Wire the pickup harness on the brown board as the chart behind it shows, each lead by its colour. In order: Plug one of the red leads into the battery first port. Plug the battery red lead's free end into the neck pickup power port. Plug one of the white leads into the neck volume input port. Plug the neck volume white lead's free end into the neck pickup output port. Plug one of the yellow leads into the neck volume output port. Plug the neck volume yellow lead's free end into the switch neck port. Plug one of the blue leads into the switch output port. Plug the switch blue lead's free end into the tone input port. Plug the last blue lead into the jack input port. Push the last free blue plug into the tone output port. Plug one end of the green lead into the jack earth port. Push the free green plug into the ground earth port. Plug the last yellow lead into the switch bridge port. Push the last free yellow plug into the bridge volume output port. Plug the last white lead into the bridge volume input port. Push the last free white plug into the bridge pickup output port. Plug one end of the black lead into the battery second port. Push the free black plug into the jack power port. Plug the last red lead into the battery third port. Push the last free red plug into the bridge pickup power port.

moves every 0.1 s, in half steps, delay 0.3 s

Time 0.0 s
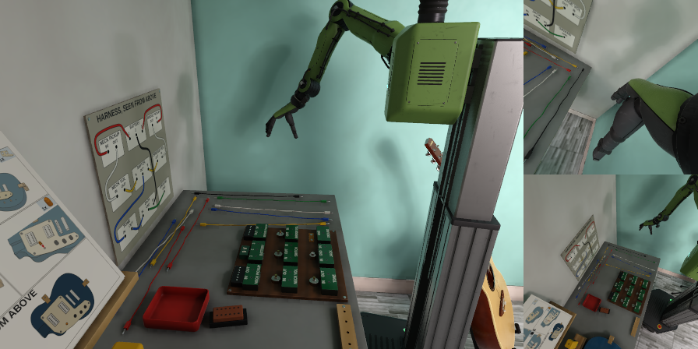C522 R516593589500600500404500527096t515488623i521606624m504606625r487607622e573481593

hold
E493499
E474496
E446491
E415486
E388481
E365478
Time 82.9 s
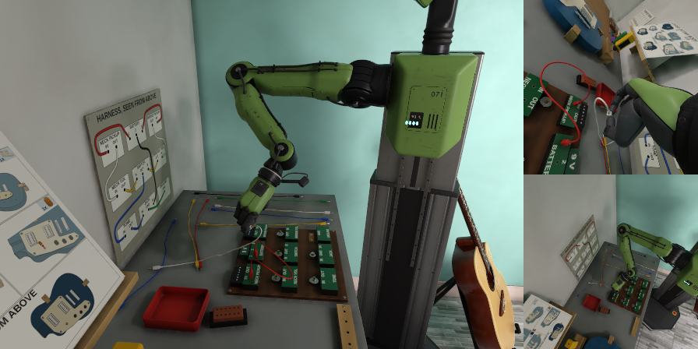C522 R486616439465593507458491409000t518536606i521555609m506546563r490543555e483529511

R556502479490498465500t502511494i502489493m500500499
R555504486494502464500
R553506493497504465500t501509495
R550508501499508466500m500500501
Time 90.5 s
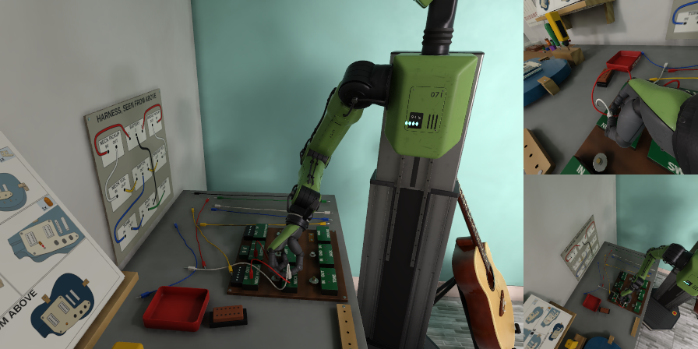C522 R513642424522574436403512479000t516537606i519555609m506546563r490543556e544597531

R500502500500500500500m500499500
R500500500t504516491i503485489m500499502r500499502
R501500502500500500500t502504497i500497495m500499506r500497506
Rt502496501i499507498m500499510r500498506
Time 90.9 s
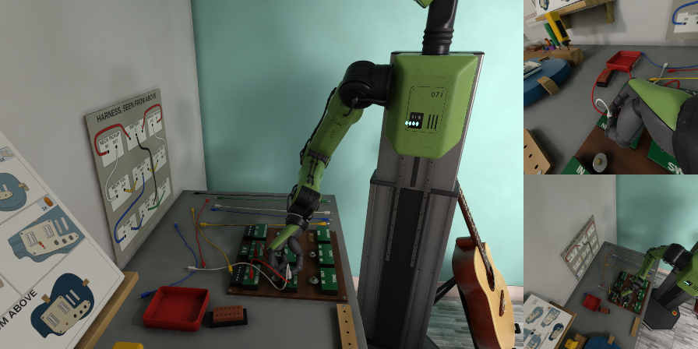C522 R513642423522574437403512479000t516536606i519555609m506546563r490543556e544598531

Rt502494502i499508499r500499506
Rt501494502i499508501m500500505r500499505
Rt500496500i499503501
Rt500500499m500500501r500500502
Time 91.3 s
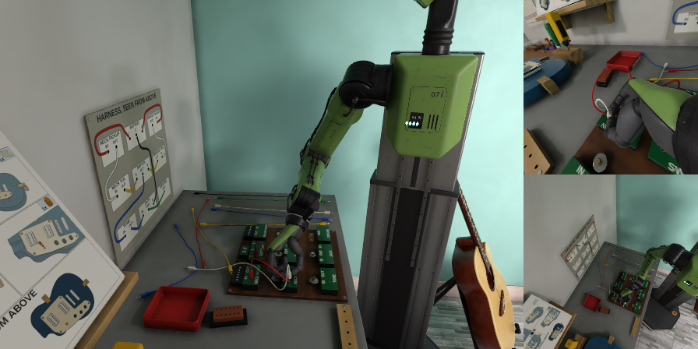C522 R513642424522574437403512479002t517534606i518559607m507544571r490541562e544598531

Ri500499500
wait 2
R502500499504494505500
R503498497507488512500
R503498497510486515500
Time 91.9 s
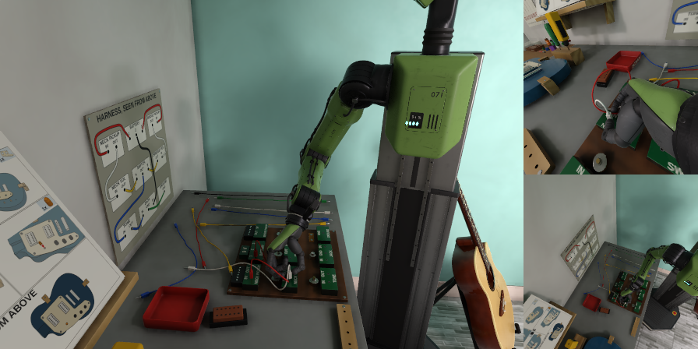C522 R513642424522574437403512479007t518531607i518563608m507544574r490540566e543597531

R503498497510486515500
R503498497510488513500
R504498498506490510500
hold
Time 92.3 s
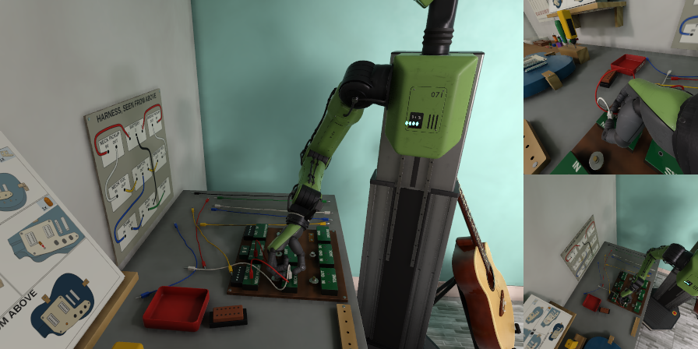C522 R513642424521580443404505472007t518531607i518563608m507544574r490540566e544598531

R500500500501498502500
R500500500
hold
Rt500503500i501496500
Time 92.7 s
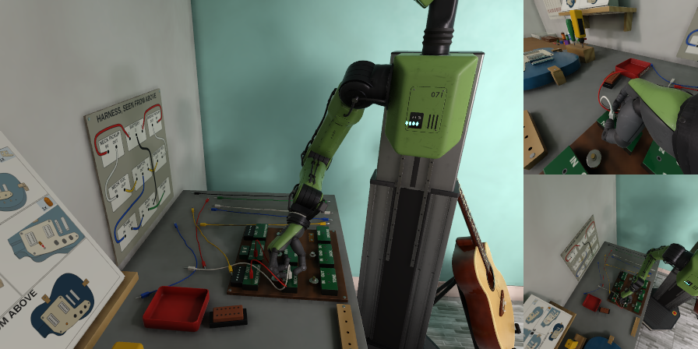C522 R513641423519583447406500466007t518531607i518563608m507544574r490540566e544599530

Rt500504500i501495500
Ri501495500
Rt500503500i500495500
Ri500495500
Rt500500499i500499500
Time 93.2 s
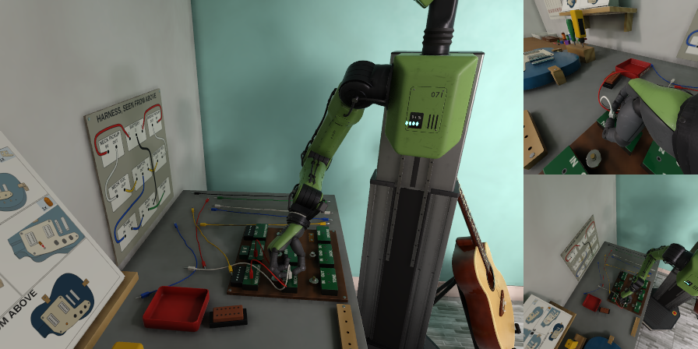C522 R513641423519583447406500466002t518534607i519559608m507544574r490540566e544599530

Rt501506496i502492496m500500499r500500498
Rt502515491i504485490m500500497r500500497
Rt502520487i504479485r500500497
Rm500500497r500500497
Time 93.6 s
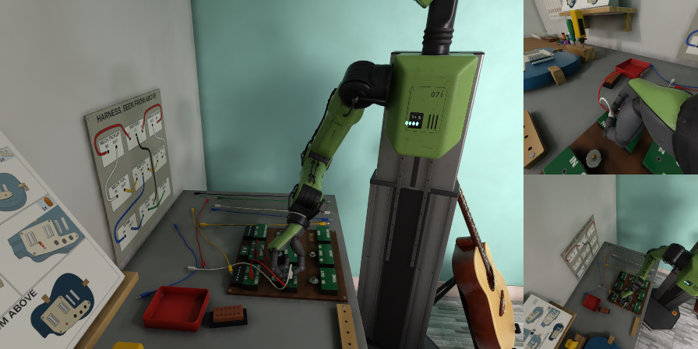C522 R513641423519583447406500466000t518535606i519556608m507544574r490540566e544599530

Rm500500497r500500497
Rt503520487m500500497r500500497
Rm500500497r500500497
Ri505478484m500500497r500501497
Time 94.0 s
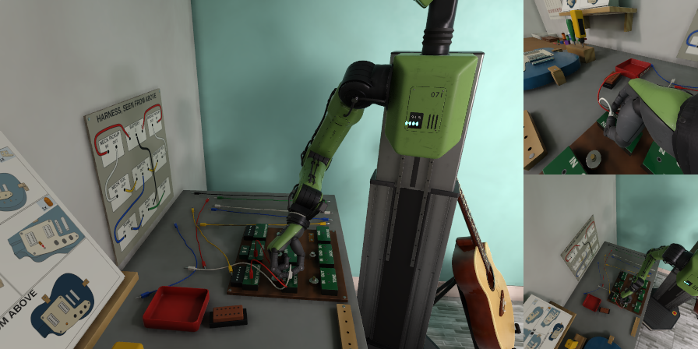C522 R513641423519583447406500466000t517537606i519556609m507544570r490540562e544599530

hold
Rt503520487m500500497r500501498
hold
hold
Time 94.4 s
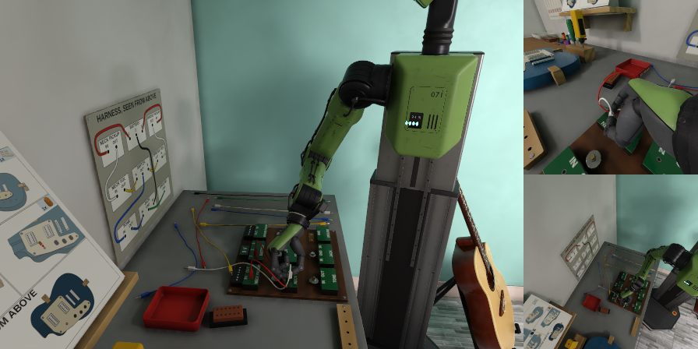C522 R513641423519583447406500466000t517537606i519556609m507544566r490541558e544599530

R501504502m500501498r500501499
R501506502
R498508501
R497508499
R497508499
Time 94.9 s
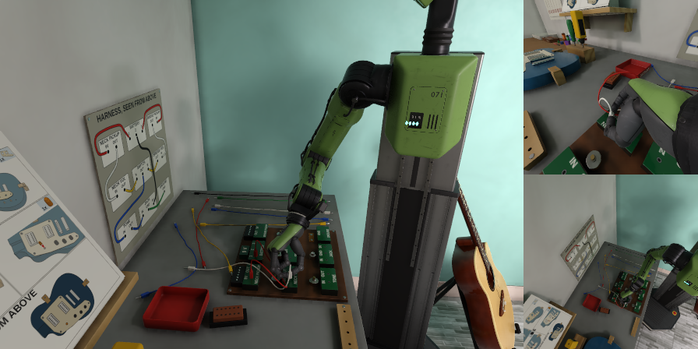C522 R513641423519583447406500466000t517537606i518556609m507545563r490542556e544599530

R498508501
R503510501
R506510504502498499500
R506510504
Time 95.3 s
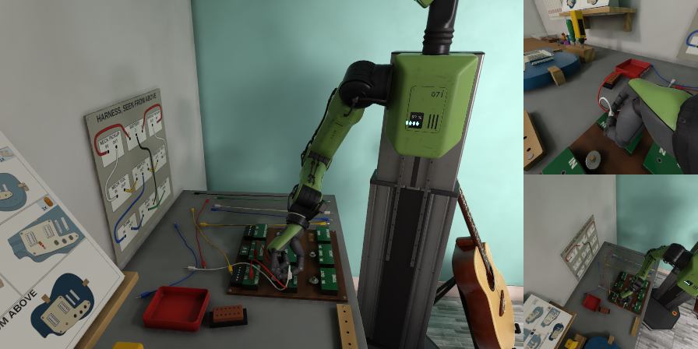C522 R513642423519583447406499466000t518537606i518556609m507545562r490543556e544599529

hold
R503510501
R501510502502502499500
R500512500
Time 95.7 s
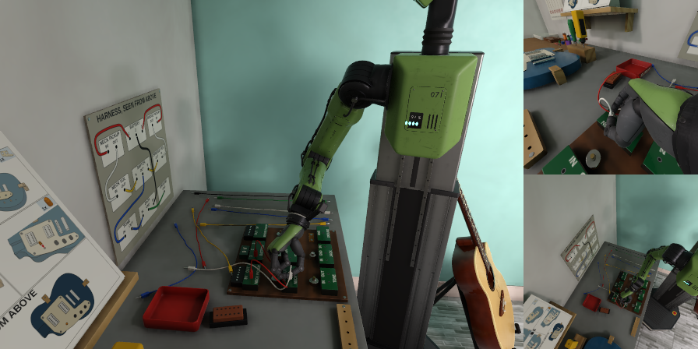C522 R513642423519583447406499465000t517537606i518556609m507545562r490543556e545599530

R502512499
R501512502
R500512504
R500516504502500499500
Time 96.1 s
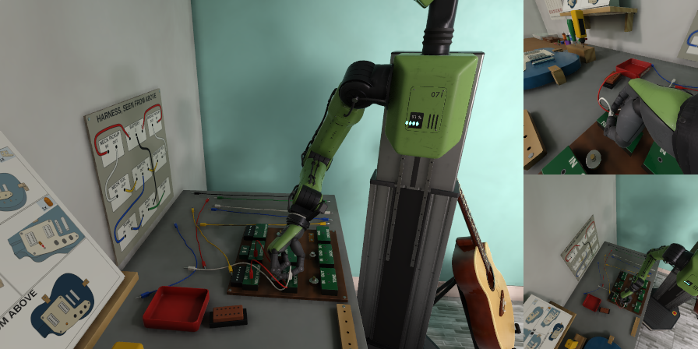C522 R513642423519583447406499465000t517537606i518556609m507545562r490543556e545599529

R501520502
R502518499
R501516502
hold
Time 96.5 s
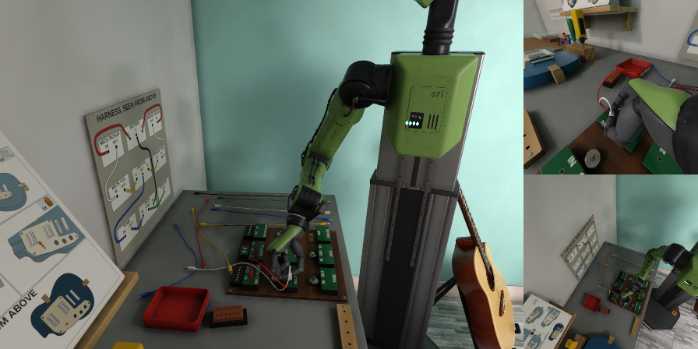C522 R513643423519583447406499465000t517537606i518556609m507545562r490543556e544599530

hold
R501508502502500499500t503519489i505480486m500500501
R501502502500500500500t501510495i502490493m500499505r500499504
Rt500499500i500502498m500498508r500497507
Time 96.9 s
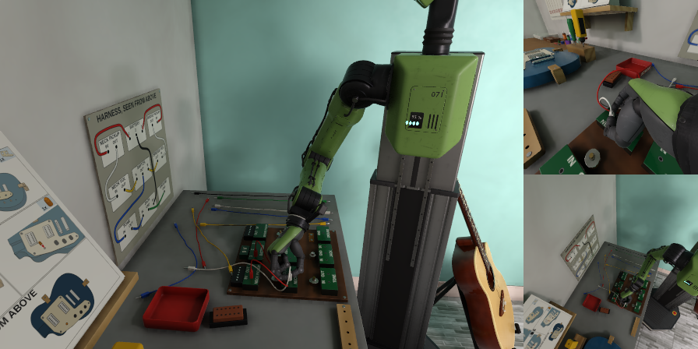C522 R513643423519583447406499465000t517537606i518556609m507545562r490543556e545599529

R501500502t500497501i500504499m500499506r500499506
R498494505t500491502i499509499r500500506
R496488510t500491502i499509500m500500502r500500504
R495478515500500500500t500496500i499505500m499500504
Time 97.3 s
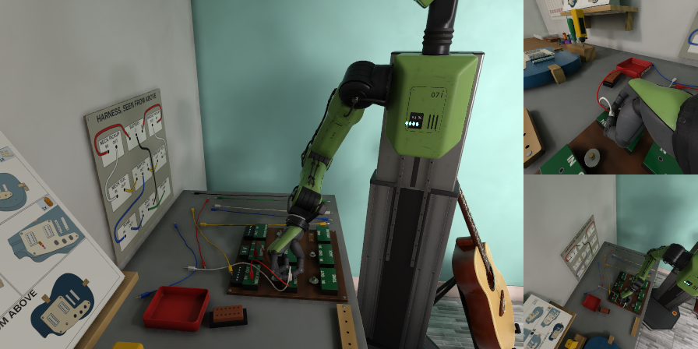C522 R513643423519583447406499465000t517536606i518557608m507543569r490540561e545599530

R493470516i500501500
R487456512i500499500
R479444502499500503500
R469434493495500504500i500499500
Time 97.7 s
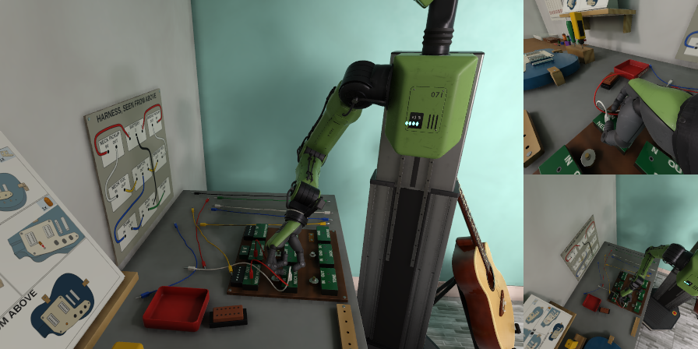C522 R512640426519583447406500465011t517528607i517566608m506543573r490540566e541596533

R461426488493500505500i500499500
R458424487494500502500
R460432486494500500500
R476458488
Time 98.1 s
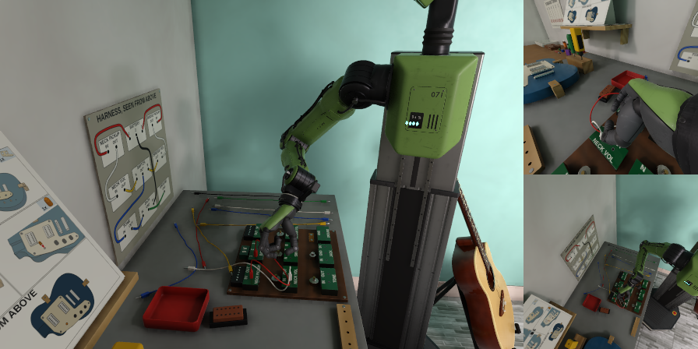C522 R507626426518582445406497465010t517529607i518565608m506543574r490540566e525586535

hold
R500498500
hold
hold
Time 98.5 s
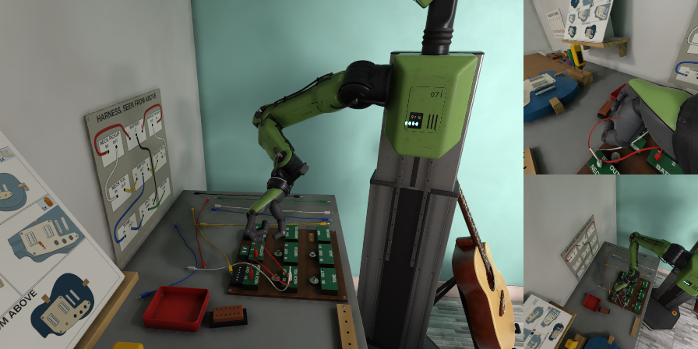C522 R500615423518580443407495465010t517529607i518565608m506543574r490540566e502564532

hold
hold
R491500504506496510500
R481502507514490518500
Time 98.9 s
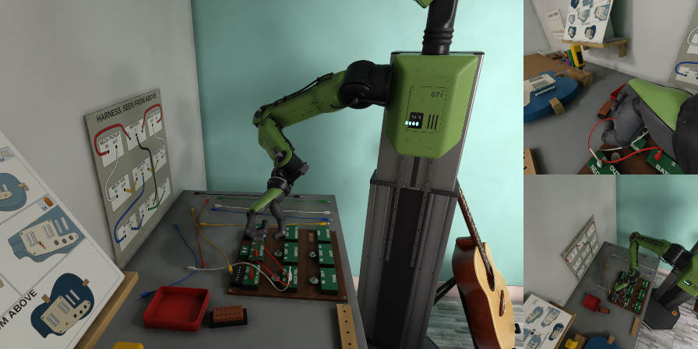C522 R500615423517580443406495465010t517529607i518565608m506543574r490540566e502564532

R474502510518488523500
R468502513521486526500
R468502513521486526500
R470500512521486526500
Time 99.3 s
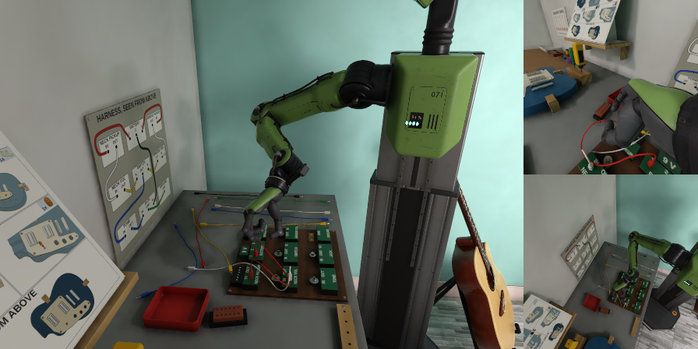C522 R497615425512585449409489460010t517529607i518565608m506543574r490540566e501562531

R468498513521486526500
R466498512523486525500
R468498511523486525500
R468496511523486525500
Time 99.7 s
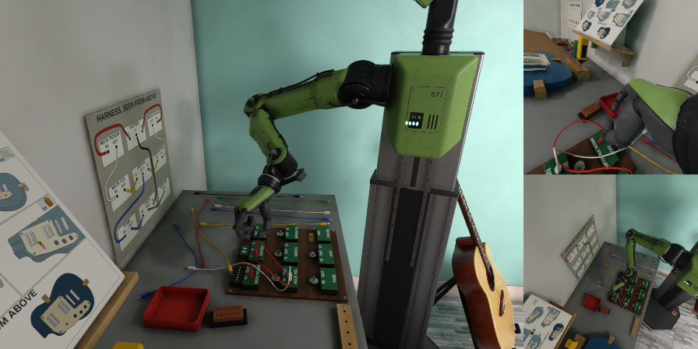C522 R489615428499594465417480448010t517529607i518565608m506543574r490540566e495555528

R468494513523486525500
R468494513523486525500
R468492513523486525500
R468492513525486524500
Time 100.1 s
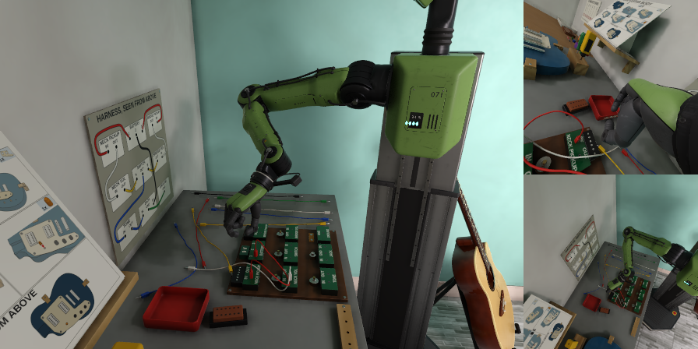C522 R480615432482597482430475434010t517529607i518565608m506543574r490540566e490545523

R468492511525486524500
R466492512525488524500
R466490512525488524500
R468490513524488523500
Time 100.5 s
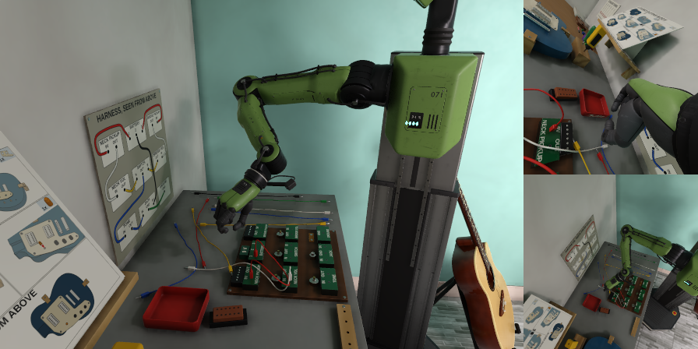C522 R472613435465593497442476422010t517529607i518565608m506543574r490540566e487539520

R470490512526488522500
R470488510526486522500
R470488510526488522500
R470488512523490521500
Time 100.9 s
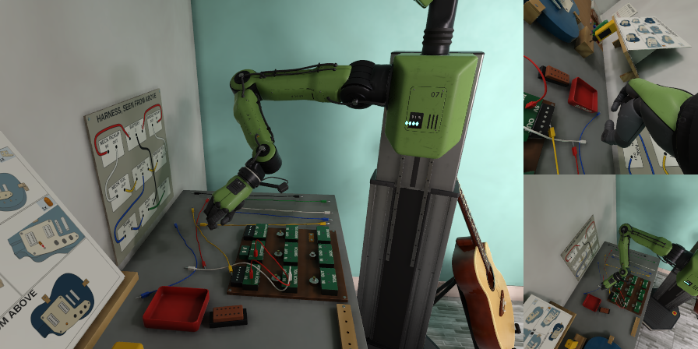C522 R464611438448585510454483413010t517529607i518565608m506543574r490540566e484532515

R476490510522490517500
R481492507516492513500
R488494503509496507500
R496498502
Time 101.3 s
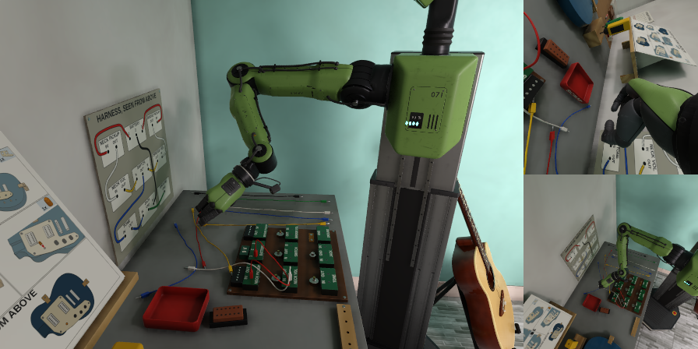C522 R458608441436575519463492408010t517529607i518565608m506543574r490540566e483529513

hold
hold
hold
R502508499e497502493
